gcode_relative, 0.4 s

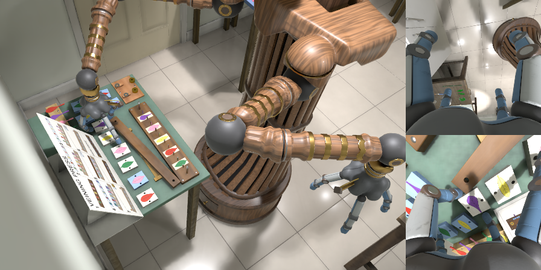R 703 -227 26, 0 0 -100, 97 23 0, 75, tips 0 -47 179, 146 0 157, 0 48 179, -146 0 157. L 148 626 345, 0 0 -100, 68 -74 0, 195, tips 0 110 179, 110 0 179, 0 -110 179, -110 0 179. Camera 831 803 1383, -31 -47 -83, -88 48 6

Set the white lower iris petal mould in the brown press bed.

T1 G91 G1 X-0.1 Y0.0 Z-5.3 A0.0 B0.0 C0.0 S75.5
